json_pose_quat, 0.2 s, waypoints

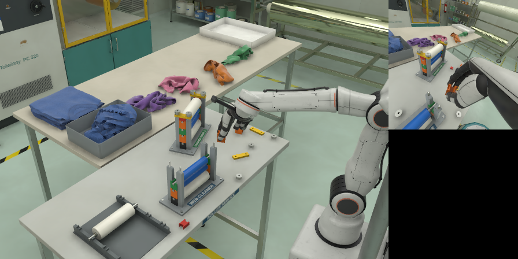R 570 -6 203, 34 10 -94, 30 -95 1, 17, tips 21 47 176, 34 85 178, 9 86 177, -14 59 80, -31 59 73. Base. Camera -46 1205 1103, 44 -71 -54, -85 -53 0
{"arm": {"position": [0.570, -0.006, 0.203], "rotation": [0.022, -0.972, -0.151, -0.178], "gripper": 0.017, "thumb": [0.021, 0.047, 0.176], "index": [0.034, 0.085, 0.178], "middle": [0.009, 0.086, 0.177], "ring": [-0.014, 0.059, 0.080], "little": [-0.031, 0.059, 0.073]}, "base": [0.000, 0.000, 0.000]}

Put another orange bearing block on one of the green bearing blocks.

{"arm": {"position": [0.591, 0.039, 0.238], "rotation": [-0.009, -0.984, 0.033, -0.175], "gripper": 0.003, "thumb": [0.023, 0.070, 0.168], "index": [0.031, 0.073, 0.174], "middle": [0.009, 0.076, 0.173], "ring": [-0.014, 0.060, 0.080], "little": [-0.031, 0.060, 0.072]}}
